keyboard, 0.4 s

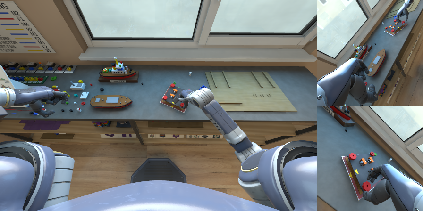R 154 573 382, 1 100 0, -11 0 99, 34, tips 15 22 125, 24 71 125, 6 71 125, -10 40 63, -22 40 55. L -420 400 242, 1 100 0, -48 0 -88, 21, tips 17 -22 107, 17 -72 108, 6 -43 74, -10 -40 66, -21 -39 60. Base. Head 0 57. Camera 633, 0 84 54, 100 0 0

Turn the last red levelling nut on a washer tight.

R> f1 s1 q45 x1 ring 0 0 2 little 0 0 2
